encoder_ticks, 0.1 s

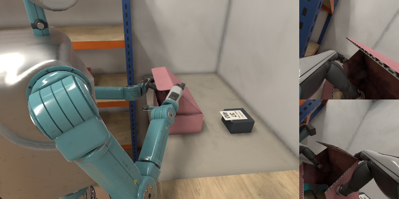R joints 20 12 -41 104 -4 -23 36, 513 47 205, 54 55 -63, 63 23 74, 80, tips 14 -1 124, 21 96 125, 4 91 125. L joints 15 26 -37 102 -46 -62 154, 563 242 160, 92 -26 -30, -30 -95 -6, 96, tips 15 12 123, 21 -98 126, 4 -107 125. Torso joints 388. Base. Camera 39 -568 664, 41 75 -52, 88 -48 0
2281,2182,1580,3231,2002,1783,2462,80,14,-1,124,21,96,125,4,91,125,2223,2347,1630,3210,1524,1342,3801,96,15,12,123,21,-98,126,4,-107,125,388,0,0,2048

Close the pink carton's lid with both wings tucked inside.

2356,2224,1530,3254,2077,1669,2448,84,14,-4,124,21,98,125,4,94,125,2204,2366,1640,3234,1529,1342,3801,96,15,12,123,21,-97,126,4,-107,125,388,0,0,2048
